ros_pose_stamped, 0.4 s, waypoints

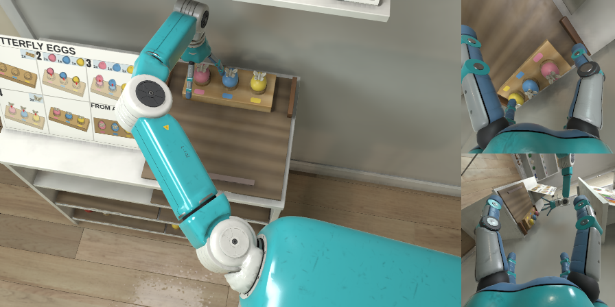R 426 -189 382, -9 95 -29, 90 20 38, 126, tips 0 -73 123, 72 0 123, 0 72 123, -72 0 123. L 538 492 170, -1 -1 -100, -8 100 -1, 126, tips 0 70 123, 96 0 108, 0 -71 123, -96 0 109. Base. Camera -126 234 1221, 39 9 -92, 26 -97 1
right_pose: {position: {x: 0.4258, y: -0.1889, z: 0.3820}, orientation: {x: -0.409, y: -0.692, z: -0.482, w: 0.348}}
right_gripper: {position: 0.1261}
right_thumb: {thumb_x: 0.0000, thumb_y: -0.0726, thumb_z: 0.1232}
right_index: {index_x: 0.0724, index_y: 0.0000, index_z: 0.1233}
right_middle: {middle_x: 0.0000, middle_y: 0.0724, middle_z: 0.1233}
right_ring: {ring_x: -0.0724, ring_y: 0.0000, ring_z: 0.1233}
left_pose: {position: {x: 0.5378, y: 0.4920, z: 0.1701}, orientation: {x: 0.042, y: -0.999, z: 0.004, w: 0.005}}
left_gripper: {position: 0.1261}
left_thumb: {thumb_x: 0.0000, thumb_y: 0.0698, thumb_z: 0.1235}
left_index: {index_x: 0.0961, index_y: 0.0000, index_z: 0.1085}
left_middle: {middle_x: 0.0000, middle_y: -0.0708, middle_z: 0.1232}
left_ring: {ring_x: -0.0958, ring_y: 0.0000, ring_z: 0.1088}
base: {forward: 0.0000, left: 0.0000, turn_left: 0.000}

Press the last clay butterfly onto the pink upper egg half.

right_pose: {position: {x: 0.4257, y: -0.1890, z: 0.3821}, orientation: {x: -0.409, y: -0.692, z: -0.482, w: 0.348}}
left_pose: {position: {x: 0.4936, y: 0.4875, z: 0.1844}, orientation: {x: 0.041, y: -0.999, z: 0.005, w: 0.006}}
left_thumb: {thumb_x: 0.0000, thumb_y: 0.0722, thumb_z: 0.1235}
left_index: {index_x: 0.0959, index_y: 0.0000, index_z: 0.1085}
left_middle: {middle_x: 0.0000, middle_y: -0.0725, middle_z: 0.1231}
left_ring: {ring_x: -0.0953, ring_y: 0.0000, ring_z: 0.1090}
base: {forward: -0.0001, left: 0.0000, turn_left: 0.000}
